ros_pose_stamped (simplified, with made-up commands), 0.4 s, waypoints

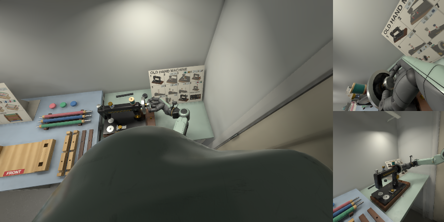R 558 -62 204, 23 97 0, 90 -21 -38, 28, tips 22 24 129, 22 89 130, 8 52 89, -13 48 79. Base. Camera 89 -23 982, 43 -17 -88, -36 -93 0
pose: {position: {x: 0.5584, y: -0.0619, z: 0.2039}, orientation: {x: -0.629, y: -0.323, z: -0.457, w: 0.539}}
gripper: {position: 0.0277}
thumb: {thumb_x: 0.0221, thumb_y: 0.0237, thumb_z: 0.1288}
index: {index_x: 0.0220, index_y: 0.0887, index_z: 0.1301}
middle: {middle_x: 0.0081, middle_y: 0.0522, middle_z: 0.0888}
ring: {ring_x: -0.0134, ring_y: 0.0484, ring_z: 0.0790}
base: {forward: 0.0000, left: 0.0000, turn_left: 0.000}

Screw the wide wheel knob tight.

pose: {position: {x: 0.5599, y: -0.0627, z: 0.2041}, orientation: {x: -0.542, y: -0.454, z: -0.569, w: 0.421}}
gripper: {position: 0.0275}
thumb: {thumb_x: 0.0225, thumb_y: 0.0236, thumb_z: 0.1288}
index: {index_x: 0.0222, index_y: 0.0881, index_z: 0.1302}
middle: {middle_x: 0.0081, middle_y: 0.0523, middle_z: 0.0896}
ring: {ring_x: -0.0134, ring_y: 0.0483, ring_z: 0.0795}
base: {forward: 0.0001, left: 0.0000, turn_left: 0.000}
